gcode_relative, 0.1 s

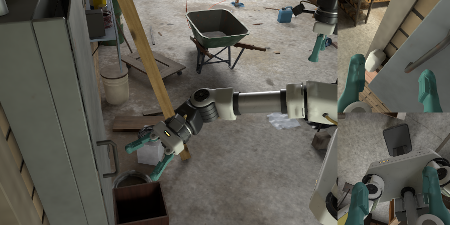R 280 -1 1674, 0 0 -100, 0 -100 0, 72. L 502 520 1567, 31 88 -37, 94 -24 23, 72. Camera 194 882 2053, 44 -67 -60, -84 -55 0

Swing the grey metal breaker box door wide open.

T2 G91 G1 X6.0 Y2.9 Z-6.5 A1.3 B1.6 C-5.0 S72.0
